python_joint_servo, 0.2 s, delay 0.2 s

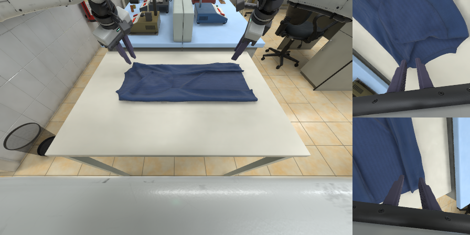R joints 106 30 -110 55 -81 68 -44, 701 -286 929, 38 -1 -92, 86 -36 36, 39. L joints 107 31 -106 73 -88 72 -81, 655 207 932, 37 0 -93, -78 54 -31, 24. Torso joints 274. Base. Head 0 57. Camera 140 0 1230, 55 0 -84, 0 -100 0
right.servo_j([1.856, 0.526, -1.926, 0.968, -1.422, 1.186, -0.767])
right.gripper.move(0.039)
left.servo_j([1.871, 0.538, -1.842, 1.268, -1.544, 1.252, -1.410])
left.gripper.move(0.024)
torso.move(0.274)
base.move(0.000, 0.000, 0.000)
head.move(0.000, 0.993)

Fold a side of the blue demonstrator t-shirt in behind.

right.servo_j([1.889, 0.529, -1.919, 1.015, -1.398, 1.249, -0.672])
